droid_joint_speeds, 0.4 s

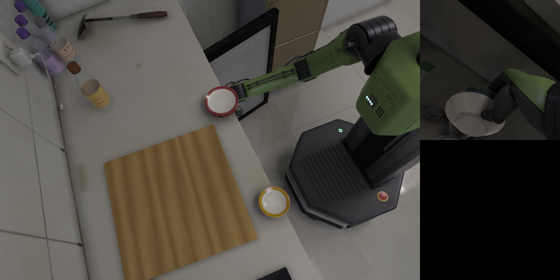R joints 4 28 83 10 28, 622 -343 235, 86 2 -51, 51 1 86, 27, tips 15 19 124, 24 61 125, 6 61 125, -10 43 55. Torso joints 438. Base. Camera 631 269 1254, -4 -43 -90, -93 34 -11

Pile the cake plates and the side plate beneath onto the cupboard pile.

[0.53, -0.18, -0.42, -0.38, -0.23, 0.88, 0.000, 0.000, 0.000, 0.000, 0.000, 0.000, 0.000, 0.000, 0.000, 0.000, 0.000, 0.000, 0.000, 0.000, 0.000, 0.000]
